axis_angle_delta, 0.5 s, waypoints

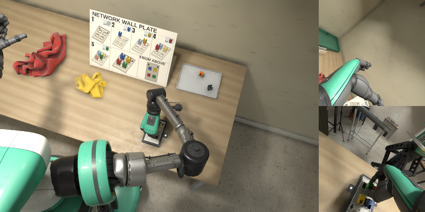R 228 -400 64, -3 -6 -100, -89 45 0, 8, tips 15 30 124, 15 60 126, 7 45 63, -10 43 56, -22 42 51. L 517 25 550, 64 -77 4, -77 -64 8, 96, tips 15 12 123, 21 -106 124, 4 -106 125, -13 -107 122, -28 -104 102. Base. Camera -124 -365 1339, 35 -5 -93, -15 -99 0

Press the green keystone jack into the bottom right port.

right position: -0.9 -0.4 -0.9; rotation: -0.39 0.92 -0.01 0.9; gripper: 0.0; thumb: 0.1 1.2 -0.3; index: 0.2 -1.1 -0.3; middle: 0.0 0.0 0.0; ring: 0.0 0.0 0.0; little: 0.0 0.0 0.0
base: 0.0 0.0 0.0
